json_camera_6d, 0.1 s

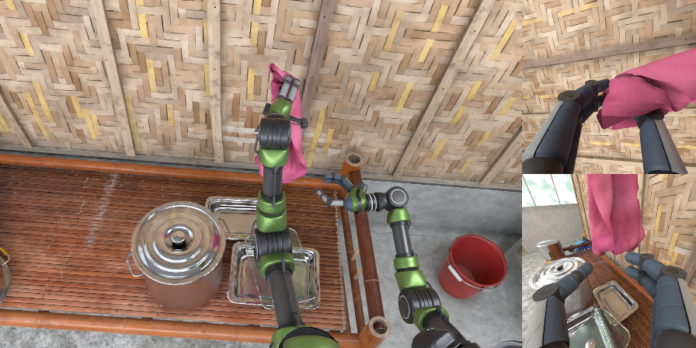R 215 39 1565, -86 -41 30, 51 -66 55, 45, tips 0 -32 145, 12 31 146, -12 31 147. L 83 -256 1297, 30 -83 47, -27 40 87, 0, tips 0 7 145, 12 -5 147, -12 -4 147. Camera 1783, 7 -59 -80
{"right": {"position": [0.215, 0.039, 1.565], "rotation": [0.024, -0.623, -0.782, 0.511, -0.665, 0.545], "gripper": 0.045, "thumb": [0.000, -0.032, 0.145], "index": [0.012, 0.031, 0.146], "middle": [-0.012, 0.031, 0.147]}, "left": {"position": [0.083, -0.256, 1.297], "rotation": [0.912, 0.396, 0.104, -0.274, 0.401, 0.874], "gripper": 0.000, "thumb": [0.000, 0.007, 0.145], "index": [0.012, -0.005, 0.147], "middle": [-0.012, -0.004, 0.147]}}

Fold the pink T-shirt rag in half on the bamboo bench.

{"right": {"position": [0.206, 0.034, 1.564], "rotation": [0.029, -0.619, -0.785, 0.473, -0.683, 0.556], "gripper": 0.048, "thumb": [0.000, -0.033, 0.145], "index": [0.012, 0.032, 0.146], "middle": [-0.012, 0.032, 0.147]}, "left": {"position": [0.082, -0.256, 1.297], "rotation": [0.884, 0.465, 0.056, -0.251, 0.371, 0.894], "gripper": 0.000, "thumb": [0.000, -0.022, 0.126], "index": [0.012, 0.020, 0.133], "middle": [-0.012, 0.019, 0.133]}}
